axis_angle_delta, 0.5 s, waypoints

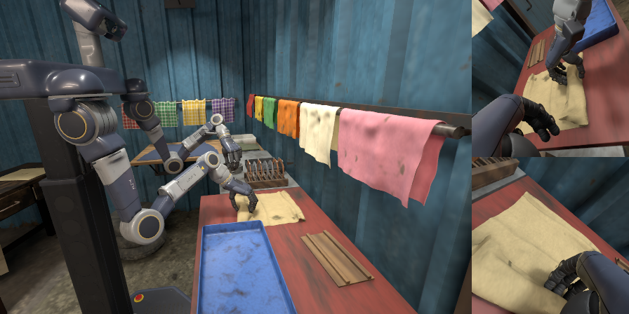R 478 -11 839, 3 0 -100, 100 -1 3, 36, tips 15 23 123, 21 74 125, 4 74 124, -13 72 122, -28 73 109. L 455 204 938, 4 -8 -100, -42 90 -9, 30, tips 15 -24 124, 24 -69 125, 6 -70 125, -10 -40 66, -22 -39 60. Base. Camera 384 -801 1290, 9 95 -29, 99 -11 -5

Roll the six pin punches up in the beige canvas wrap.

right position: 0.0 0.0 -0.2; rotation: -0.17 0.97 -0.18 0.2; gripper: 2.1; thumb: 0.1 0.5 0.0; index: 0.0 -0.5 0.0; middle: 0.0 -0.2 0.0; ring: 0.0 -0.3 0.0; little: 0.0 -0.2 0.0
left position: 0.0 0.0 0.0; gripper: 3.0; thumb: 0.0 0.0 0.0; index: 0.0 0.0 0.0; middle: 0.0 0.0 0.0; ring: 0.0 0.0 0.0; little: 0.0 0.0 0.0
base: 0.0 0.0 0.0
